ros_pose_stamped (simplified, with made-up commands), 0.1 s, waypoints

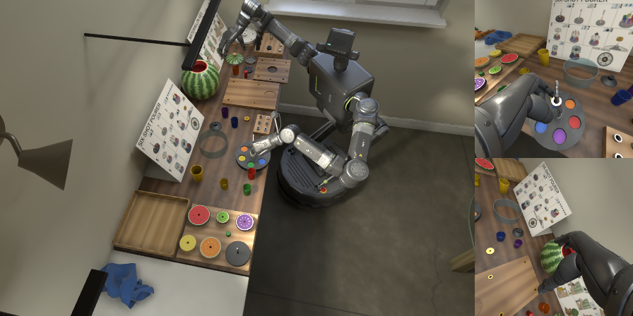R 432 -350 321, 0 0 -100, 100 0 0, 96, tips 15 -12 123, 21 106 124, 4 106 125, -13 107 122, -28 104 102. L 544 60 112, 2 -56 -83, -100 -3 0, 11, tips 15 -29 124, 15 -65 126, 7 -45 62, -10 -43 56, -22 -42 51. Base. Camera 982 817 1314, -23 -50 -83, -89 46 -3
right_pose: {position: {x: 0.4324, y: -0.3499, z: 0.3210}, orientation: {x: -0.707, y: -0.707, z: 0.001, w: 0.001}}
right_gripper: {position: 0.0960}
right_thumb: {thumb_x: 0.0150, thumb_y: -0.0120, thumb_z: 0.1231}
right_index: {index_x: 0.0211, index_y: 0.1056, index_z: 0.1242}
right_middle: {middle_x: 0.0039, middle_y: 0.1063, middle_z: 0.1253}
right_ring: {ring_x: -0.0125, ring_y: 0.1067, ring_z: 0.1216}
right_little: {little_x: -0.0282, little_y: 0.1044, little_z: 0.1022}
left_pose: {position: {x: 0.5438, y: 0.0603, z: 0.1116}, orientation: {x: 0.687, y: -0.666, z: 0.211, w: 0.202}}
left_gripper: {position: 0.0106}
left_thumb: {thumb_x: 0.0149, thumb_y: -0.0291, thumb_z: 0.1244}
left_index: {index_x: 0.0152, index_y: -0.0647, index_z: 0.1256}
left_middle: {middle_x: 0.0067, middle_y: -0.0446, middle_z: 0.0624}
left_ring: {ring_x: -0.0099, ring_y: -0.0433, ring_z: 0.0557}
left_little: {little_x: -0.0218, little_y: -0.0417, little_z: 0.0507}
base: {forward: 0.0000, left: 0.0000, turn_left: 0.000}

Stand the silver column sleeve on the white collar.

right_pose: {position: {x: 0.4326, y: -0.3503, z: 0.3209}, orientation: {x: -0.707, y: -0.707, z: 0.001, w: 0.000}}
left_pose: {position: {x: 0.5474, y: 0.0752, z: 0.1270}, orientation: {x: 0.686, y: -0.666, z: 0.210, w: 0.202}}
left_gripper: {position: 0.0140}
left_thumb: {thumb_x: 0.0149, thumb_y: -0.0250, thumb_z: 0.1244}
left_index: {index_x: 0.0152, index_y: -0.0676, index_z: 0.1256}
left_middle: {middle_x: 0.0067, middle_y: -0.0447, middle_z: 0.0633}
left_ring: {ring_x: -0.0100, ring_y: -0.0435, ring_z: 0.0555}
left_little: {little_x: -0.0212, little_y: -0.0408, little_z: 0.0514}
base: {forward: -0.0001, left: -0.0002, turn_left: -0.001}
